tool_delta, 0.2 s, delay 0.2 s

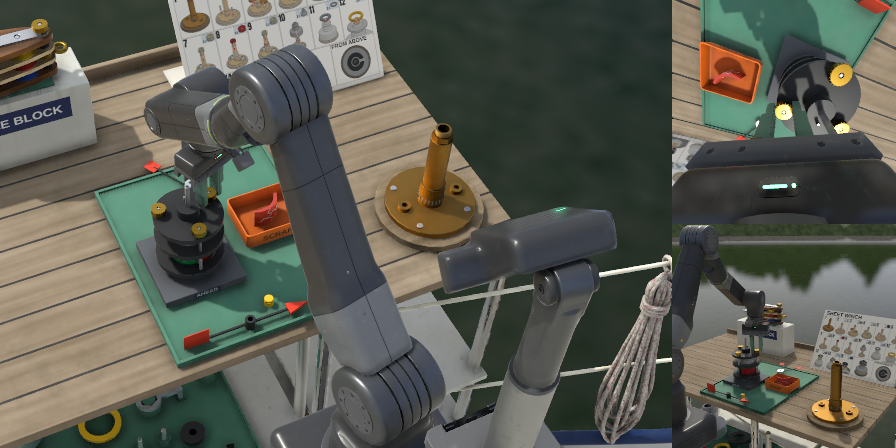R -125 1420 1280, 0 100 0, -63 0 -78, 23. Base. Camera 1580, 5 76 65, 100 -6 0

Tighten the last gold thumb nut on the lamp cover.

R500500500500500501515 B500500500
